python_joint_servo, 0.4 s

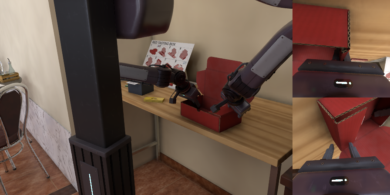R joints 26 69 -95 108 29 -26 107, 401 -252 74, 71 18 -68, 27 82 51, 48. L joints -1 0 -42 80 21 -41 4, 476 -42 33, 59 -19 -79, 32 95 1, 9. Torso joints 887. Base. Camera -561 -536 481, 75 58 -33, 59 -80 -6
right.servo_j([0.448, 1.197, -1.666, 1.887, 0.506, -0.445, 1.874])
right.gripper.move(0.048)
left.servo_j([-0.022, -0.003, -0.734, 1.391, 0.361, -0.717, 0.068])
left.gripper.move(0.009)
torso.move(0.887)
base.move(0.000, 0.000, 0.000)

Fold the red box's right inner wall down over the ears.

right.servo_j([0.477, 1.087, -1.651, 1.875, 0.420, -0.746, 1.723])
right.gripper.move(0.041)
left.servo_j([-0.026, -0.004, -0.727, 1.396, 0.348, -0.716, 0.074])
left.gripper.move(0.006)
